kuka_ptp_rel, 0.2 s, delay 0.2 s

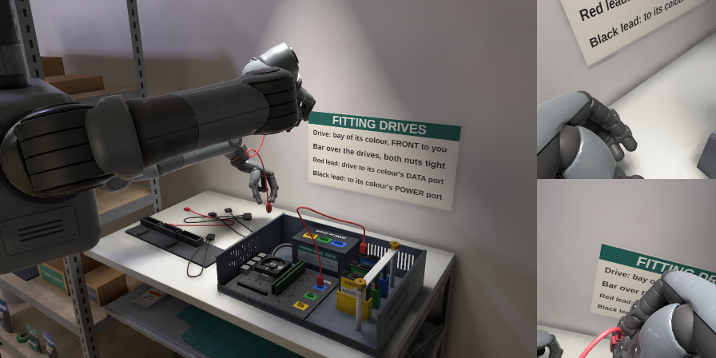R joints 93 25 -76 72 69 -54 74, 696 155 376, -3 37 -93, 99 14 3, 0, tips 16 40 123, 24 55 126, 6 44 120, -14 43 56. L joints 33 30 -10 69 49 -67 16, 693 284 113, -12 -40 -91, -99 -2 14, 26, tips 17 -25 124, 25 -68 125, 6 -68 124, -13 -40 67. Torso joints 712. Base. Camera 9 -790 636, 51 79 -34, 83 -55 -3

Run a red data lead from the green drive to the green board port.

R: PTP_REL {A1 0.02, A2 0.02, A3 0.00, A4 0.08, A5 -0.04, A6 -0.03, A7 0.07}
L: PTP_REL {A1 2.64, A2 -0.04, A3 -0.91, A4 -2.62, A5 3.99, A6 -2.37, A7 -8.12}
L: GRIP(25.7)
